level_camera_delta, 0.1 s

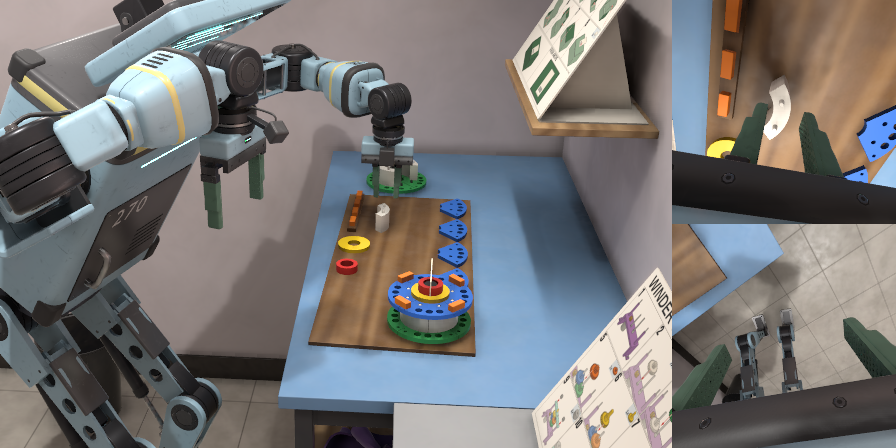R -147 528 1210, 0 100 0, -42 0 -91, 110. L 114 754 1807, -1 100 1, 99 1 -10, 33. Base. Camera 841, 0 42 91, 100 0 0

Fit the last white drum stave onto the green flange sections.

R500500500 L497509490500502500500 B500500500
